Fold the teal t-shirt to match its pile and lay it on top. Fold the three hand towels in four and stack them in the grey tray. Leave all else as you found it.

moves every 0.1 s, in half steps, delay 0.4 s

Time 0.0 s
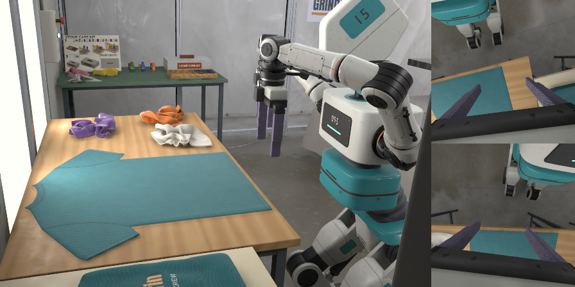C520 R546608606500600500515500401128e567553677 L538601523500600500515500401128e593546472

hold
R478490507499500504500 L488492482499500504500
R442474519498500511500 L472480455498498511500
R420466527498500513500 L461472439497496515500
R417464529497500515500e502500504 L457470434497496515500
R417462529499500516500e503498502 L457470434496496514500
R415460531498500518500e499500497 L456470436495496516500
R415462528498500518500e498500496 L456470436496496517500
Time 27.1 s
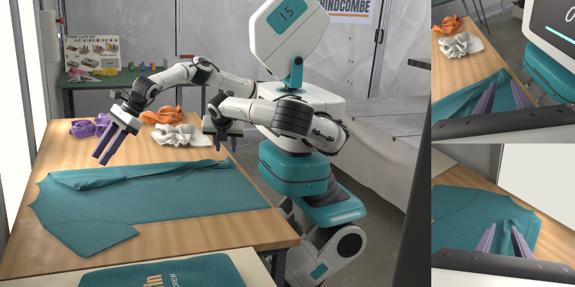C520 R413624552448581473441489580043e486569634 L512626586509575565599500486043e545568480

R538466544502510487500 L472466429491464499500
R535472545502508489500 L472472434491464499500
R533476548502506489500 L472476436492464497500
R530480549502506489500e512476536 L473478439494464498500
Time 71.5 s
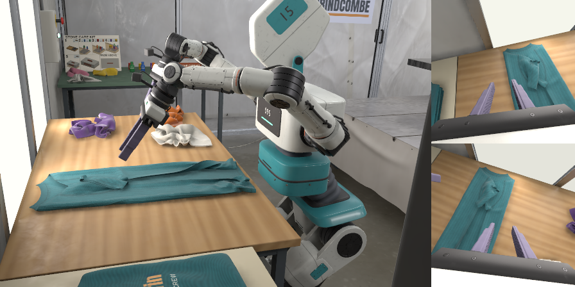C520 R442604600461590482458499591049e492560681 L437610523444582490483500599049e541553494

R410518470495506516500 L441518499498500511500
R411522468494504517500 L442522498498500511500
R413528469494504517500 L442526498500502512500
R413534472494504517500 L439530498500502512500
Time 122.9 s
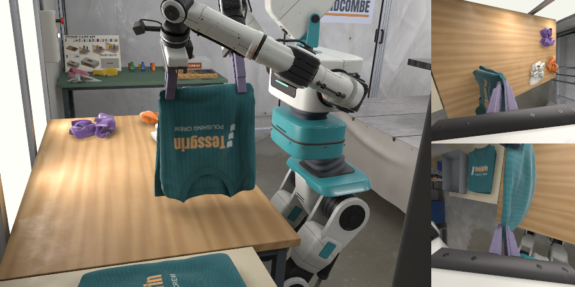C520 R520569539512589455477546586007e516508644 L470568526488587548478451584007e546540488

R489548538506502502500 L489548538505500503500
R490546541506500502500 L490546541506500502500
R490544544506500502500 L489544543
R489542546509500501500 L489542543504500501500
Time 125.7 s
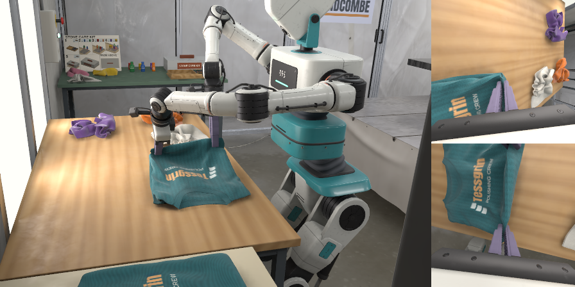C520 R502633605505598484474517595007e502527680 L453634592486583555479443580007e524569513

R487534549506500502500e505558547 L487536549493500500500
R488534547505500503500e509558544 L487534546491500499500
R491528539e512546536 L489526538491500499500
R493518529504500501500e507524522 L493518529
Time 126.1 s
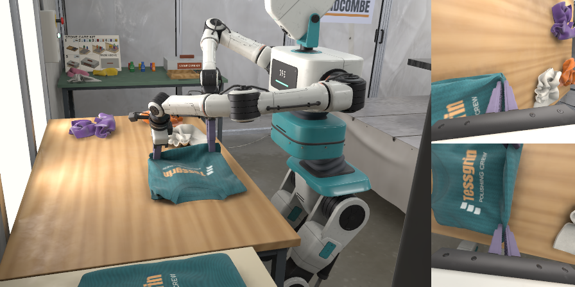C520 R499642617505599487475514596007e501543694 L450643604488585551478448582007e519574530

R495510516 L497514515497500501500
hold
hold
hold
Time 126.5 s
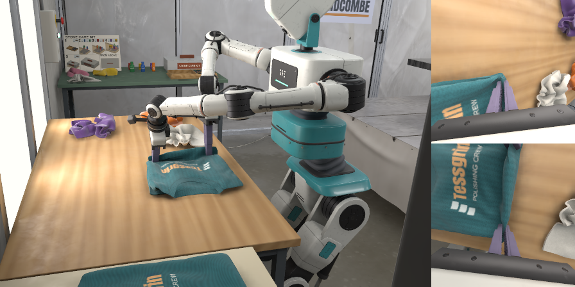C520 R497649626503599489474511596007e503553702 L447649613488588546477453585007e519576546

hold
hold
hold
hold
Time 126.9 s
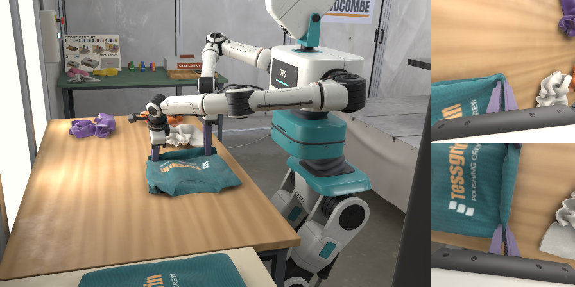C520 R496649627503599491474510596007e503553703 L447649614488588545477453586007e519576547

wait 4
R499502502500500500508 L500510500499500497508
R499502502500500500523 L500508500498500499523
R500502500 L500506500500500500500
R500498500502500501527 L500502500500500500527
R500480500 L502486494
R497458501500498500507 L506470480498498499516
R496438499501494498500 L510446466500494500500
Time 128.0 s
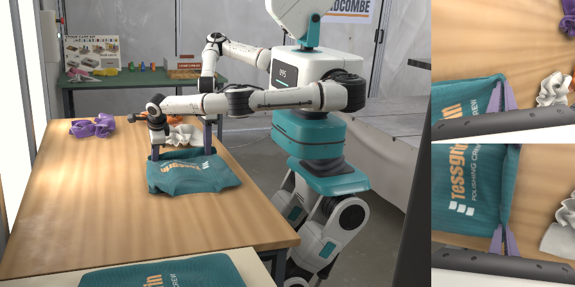C520 R496649628503599490474510596007e503553703 L447649614489589545477454586007e519576548

R495428497500492500505 L517426456500492500505
R488436492500490500500 L526428443498490499500
R483450486499490497504e499478490 L534438434497490498503
R475460479499490497500e493478481 L538448427497490498500
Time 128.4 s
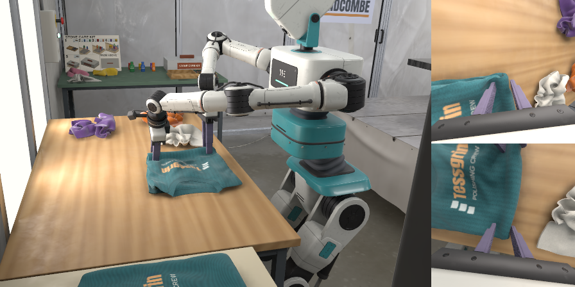C520 R496643628503600491473510596041e505550704 L448644612488589544476454585042e518571540

R471466474498490499500e489482476 L543456423495492497503
R468472472498490499500 L547462421492492495500
R463478469498492499504 L550466420492492495500
R461482465497492501500 L551472419492492495500
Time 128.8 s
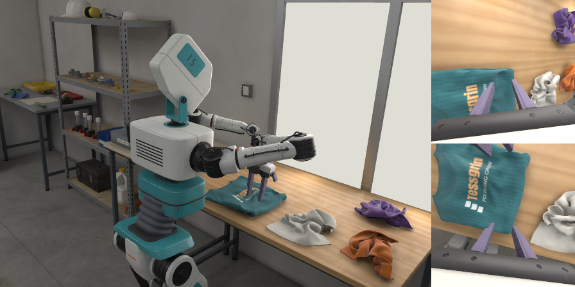C518 R547690641491599506577510437050e577605568 L569689684535589472569455444050e471620713

R513486551503492501500 L412478544505492511503
R512488554501492502500 L411482542505492511500
R513492556501492502500 L411486542505492511500
R514494558503492501500 L411490545506494513500
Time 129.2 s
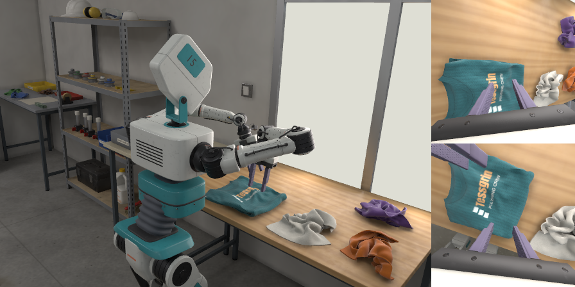C518 R551683651489599506582512444054e577602577 L549680694533592478576461448053e452609726

R516496557503494501500 L411494542506494513500
R511500546503494501500 L428496534504494509500e444486509
R507500534503496501500 L449498524502496508500e462488505
R504500518 L474500510
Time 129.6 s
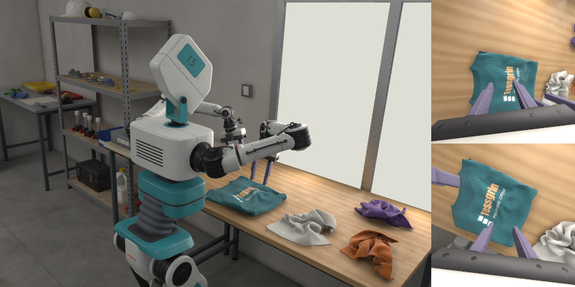C518 R553680663487599506585514449054e576602588 L530676704528595484581468451056e436604731

L493502503501500502500
hold
hold
B499500499
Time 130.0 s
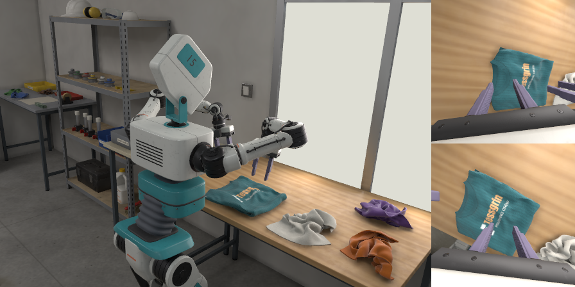C518 R555680672486599506587515453054e575603594 L517675710523597487585474454056e428602733

B499500490
B500500473
B501500456
R503500496 L504500498 B500500445
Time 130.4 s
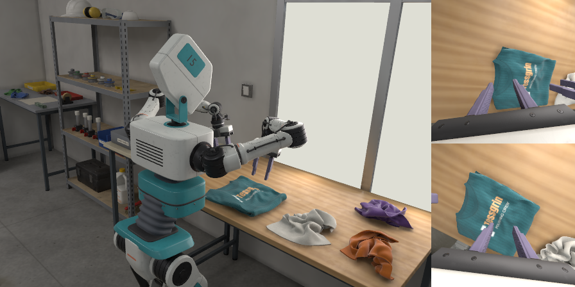C518 R555680673486599507587515452054e575603594 L516675710522597488585475454056e427602733

B500500441
B500500444
L500500500 B500500455
B500500471
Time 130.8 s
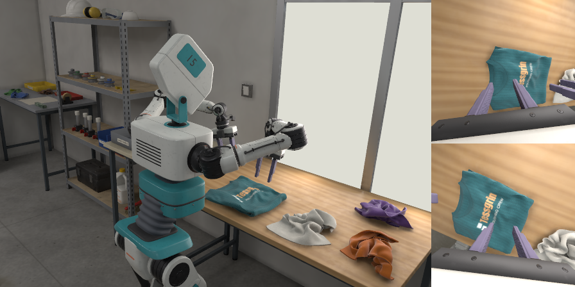C518 R561680662487599508582515444054e572603579 L525675704521597486580475446056e442602734

R499500503 B500500488
L497500504
hold
hold
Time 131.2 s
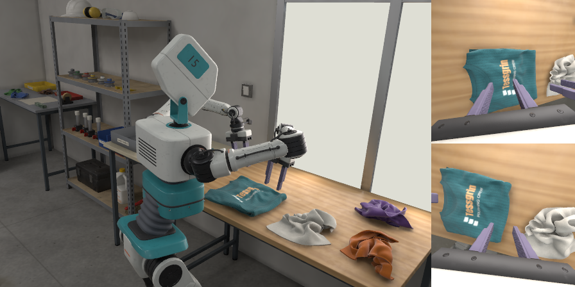C518 R568680644488599510572515432054e567603562 L539675691518597483571475434056e460602734

hold
R506500513
R513502527
R521506543
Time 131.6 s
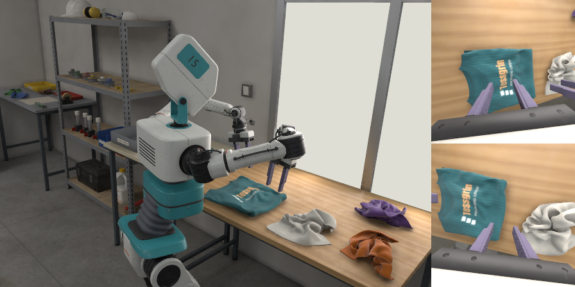C518 R568680643489599510571515432054e567603562 L540675690518597483570475433056e460602734

R526510554
R527514558502500499500
R527518556
R526524554
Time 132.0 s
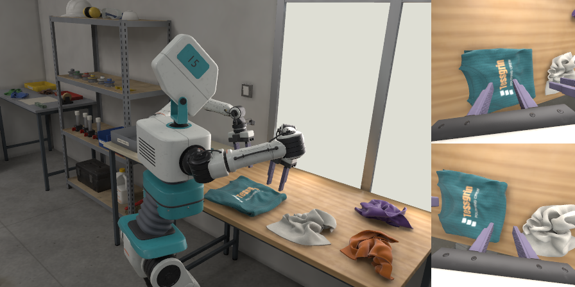C518 R570680646489599510571515432054e567604565 L540675690518597483570475433056e460602734

R524532551
R524538546
R522544543
R518552533
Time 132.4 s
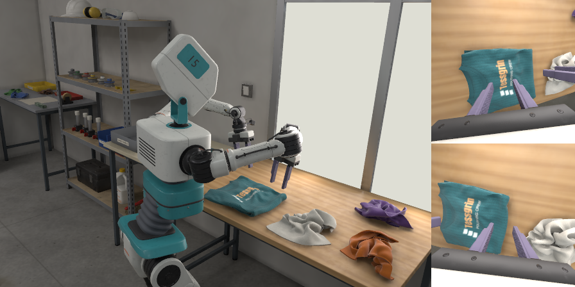C518 R575683658488599510571516432054e566607578 L540675690518597483570475433056e460602734

R514558524
R510562513
R505562506
R501550502
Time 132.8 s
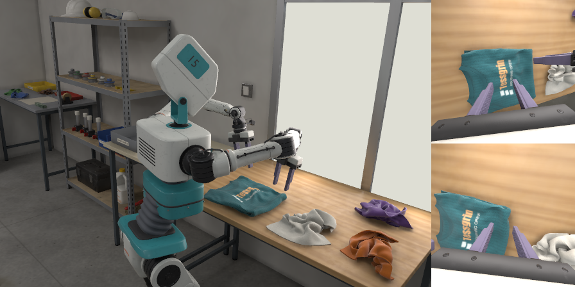C518 R581693669488599510571516432054e563617593 L540675690518597483570475433056e460602734

R500536500
R500518500
hold
hold
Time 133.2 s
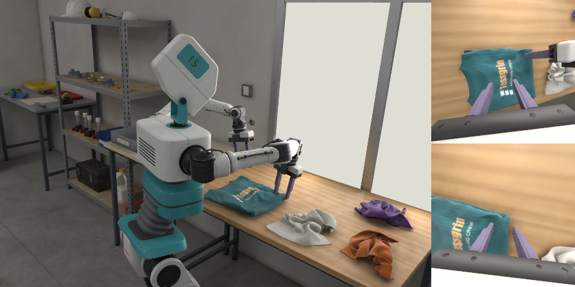C518 R583705672488599510571516432054e562623597 L540675690518597483570475433056e460602734

hold
R502500499
hold
R500504500
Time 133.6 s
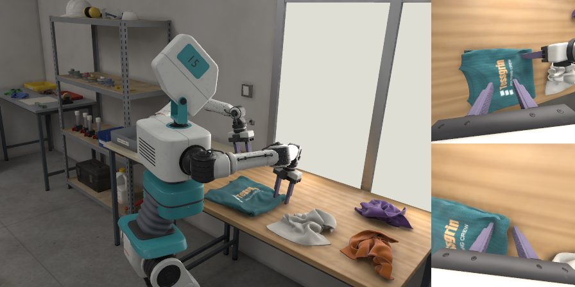C518 R582710672489599511571516432054e562625597 L540675690518597482570475433056e460602734

R500506500
R500508500
R500508500
R500510500
R500510500500500500492
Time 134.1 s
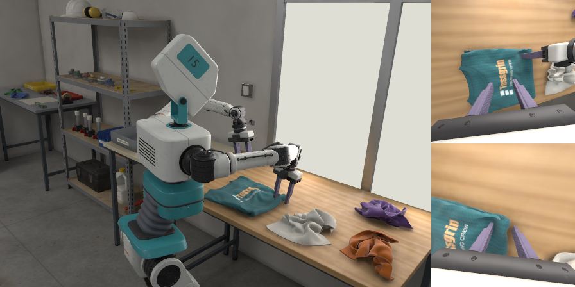C518 R583710672489599511571516432054e562626597 L540675690518597482570475433056e460602734

hold
hold
R498508501
R498506501501500502491
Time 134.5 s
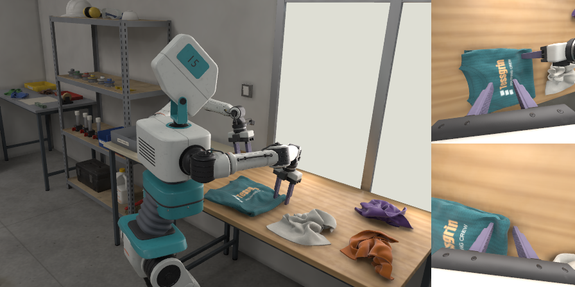C518 R583710672489599511571515432054e562626597 L539675690518597483570475433056e460602734

R496506502
R496508502500500500490
R494508505
R494508505497500499490
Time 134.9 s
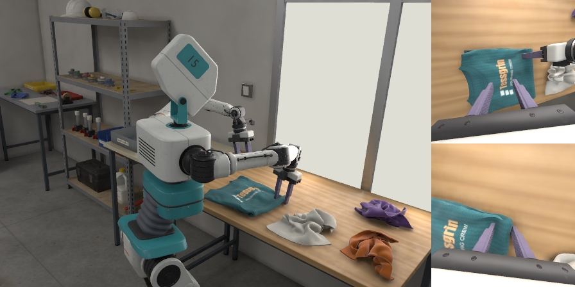C518 R583710672489599511571515432047e562626597 L539675690518597483570475433056e460602734

R494508505
R495510503499500498491
R493508503500500500491
R495508503498500501494
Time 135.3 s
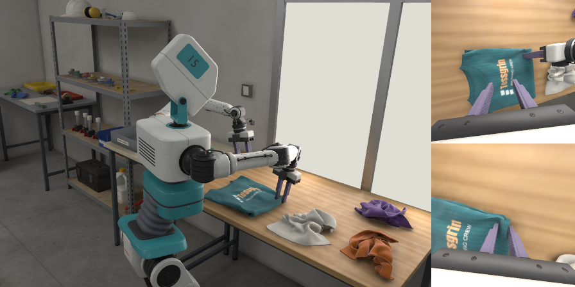C518 R582710673488599512571517432020e562626598 L539675690518597483570475433056e460602734

R492510506498500501494
R490508507
R490508507
R492508506500498500500
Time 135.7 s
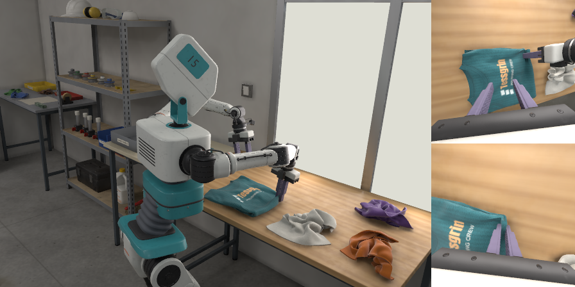C518 R581710674489599511571516432009e562626599 L539675690518597483570475433056e460602734

R494508505
hold
hold
hold
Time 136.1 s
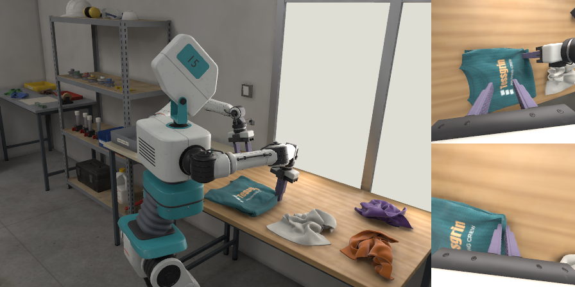C518 R579710675489599511571516431009e561626600 L540675690518597483570475433056e460602734

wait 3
R496508500502500504500 L498504486501500502500
R496506500505500506500 L494508468504500503500
R497506499510500511500 L489512450504500505500
R498504501510498513500 L488516437504500505500
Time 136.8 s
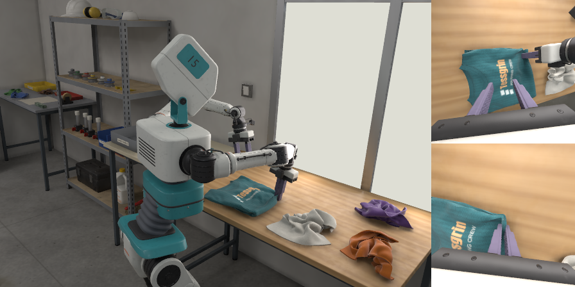C518 R579710676489599511571515432009e561626600 L540675690518597483570475433056e460602734

R498502501513500514500 L490520432505500506500
R498500501513500514500 L493520430505500506500
R497500499512500512500 L498522430505500506500
R498500501510500513500 L501526431508500507500
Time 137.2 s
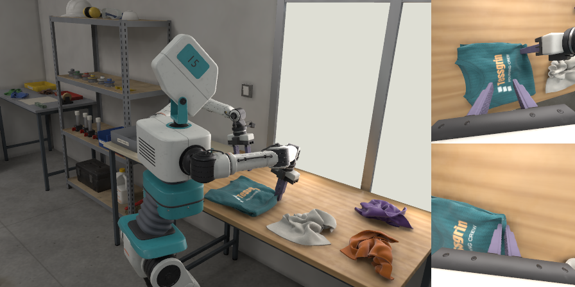C518 R579710676483597516570524433008e562628597 L537678680515598485571479433056e465600731

R500498500510500513500 L504528434508500507500
R500496500512500512500 L509528434506500508500
R500496500511500510500 L512530437506500508500
R501496502511500510500 L516532439508500507500
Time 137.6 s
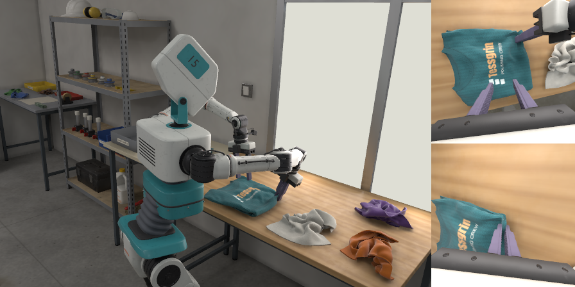C518 R579710676474593525567536435008e564631593 L537683664510599491572486432056e478598722

R500498500510500511500 L521534441508500507500
R500498500509500509500 L524536442508500507500
R500496500508500507500 L525538446508500507500
R500498500505500506500 L527538450508500507500
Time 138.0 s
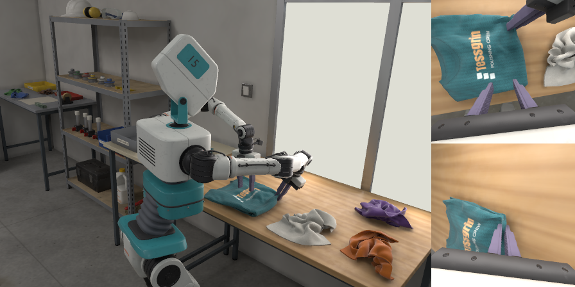C518 R579709676466588532564547439008e565634590 L539689650504600497572495431056e491600708

R500498500505500506500 L525532459505502506500
L518522474504500505500
R500500500503500501500 L509512487
R498500501
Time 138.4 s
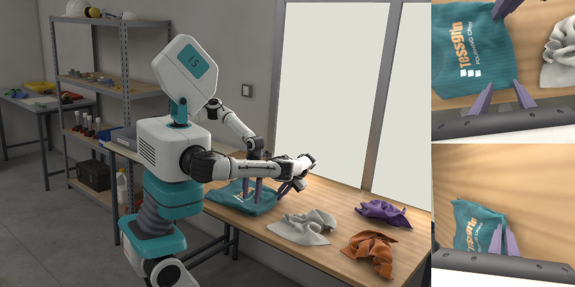C518 R579708675462585537561553441008e565636589 L544696640498600502573503431056e499605696

hold
hold
hold
hold
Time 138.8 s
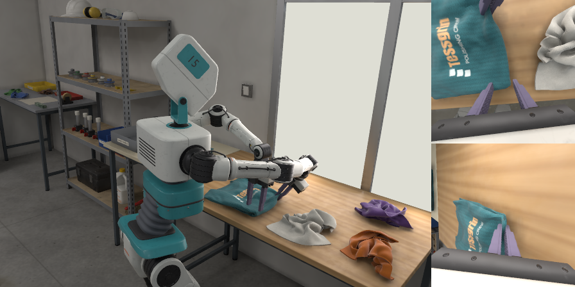C518 R579708675460583539560556443008e565637588 L547701634494600505572508431056e504610685

hold
L501512502
L504524503
L504528503501502502500
L502526504
L501526502503500501500
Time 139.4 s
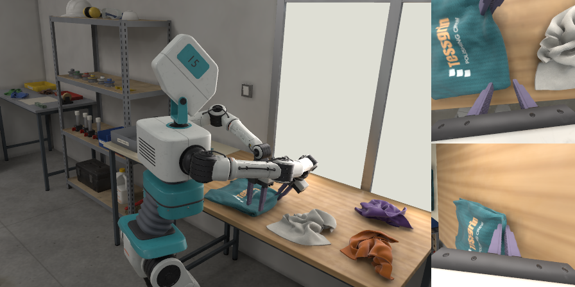C518 R579708675460583539560556443008e565637588 L547701635495600505572507431056e504610685

L501526502
L503516501
hold
hold
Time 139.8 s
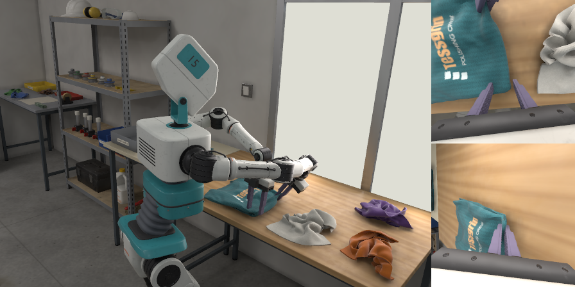C518 R579708675460583539560556443008e565637588 L548706635494600505572508431056e505614684

hold
hold
hold
hold
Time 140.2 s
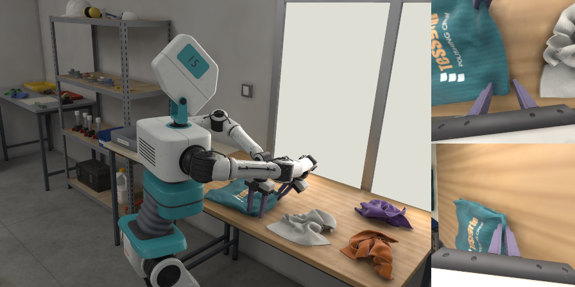C518 R579708675460583539560556443008e565637588 L548709635494600506572509431056e505616683

hold
L500502500
L500504500
L500506500
hold
L500504500
L500504500500500500491
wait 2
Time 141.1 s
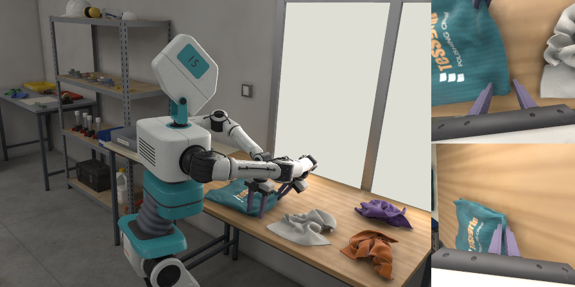C518 R579708675460583539560556443008e565637588 L548710635494600506572509431056e505616683

hold
L500504500499500498490
L498504501
L496504502498500501490
L495504504
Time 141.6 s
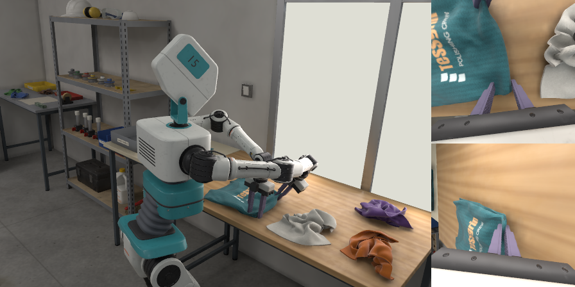C518 R579708676460583539560556443008e565637588 L548710636493600507572509431047e505616683

L495506504499500498490
L494506505
L492506506500500500491
L490506507501500502491
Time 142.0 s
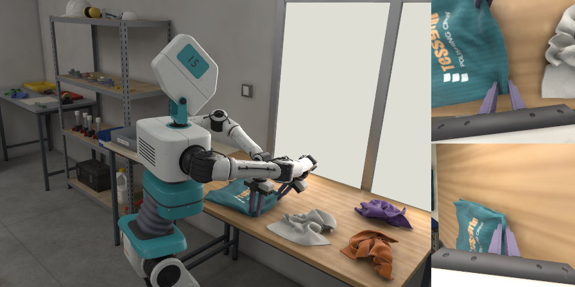C518 R579708675460583539560556443008e565637588 L547710636493600506572509431028e505616684

L492506506500500500494
L493506508500500500494
L491506509
L491506509
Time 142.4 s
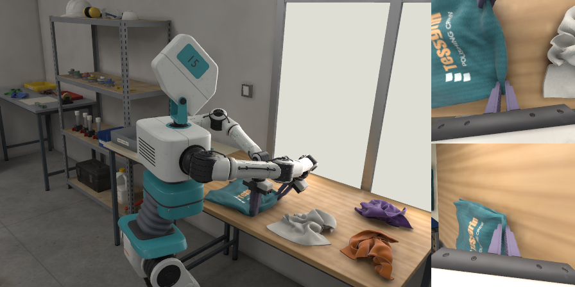C518 R579708675460583539560556443008e565637588 L546710637494600506572509431011e505615685

L491506509
hold
L495504504
hold
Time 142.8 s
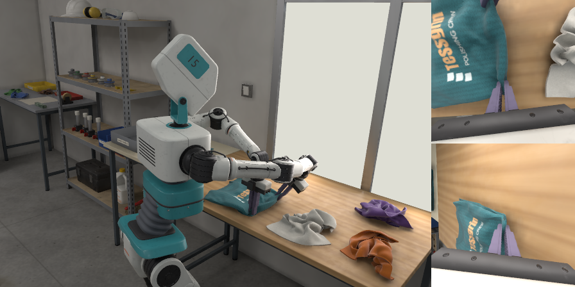C518 R579708675460583539560556443008e565637588 L545710638494600506572508431008e504614688

hold
hold
hold
hold
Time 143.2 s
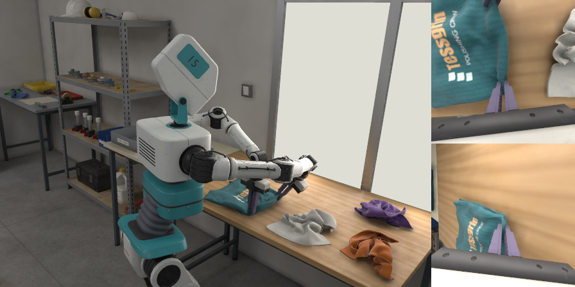C518 R579708675460583539560556443008e565637588 L544710639494600506572508431008e504614688

R497488504497500499500 L496488502496500497500
R494472507496500497500 L494470505490500494500
R491454509496500495500 L491448509485500487500
R489444510495500494500 L488430512483500484500
R486436513496500495500 L485422514487500486500
R483432515496500497500 L483424515489500490500
R482430518497500499500 L483426515491500491500
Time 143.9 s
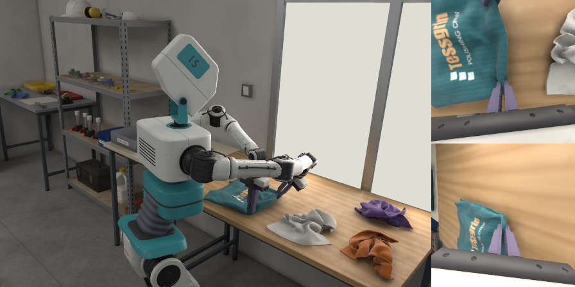C518 R578704676461584537561554441008e566633588 L543705640498600501572502431008e500609696

R480428518497500499500 L482426518492502493500
R478426519499502498500 L480426518493502494500
R477424517 L478428519494502496500
R481424516500502500500 L477428517496504497500
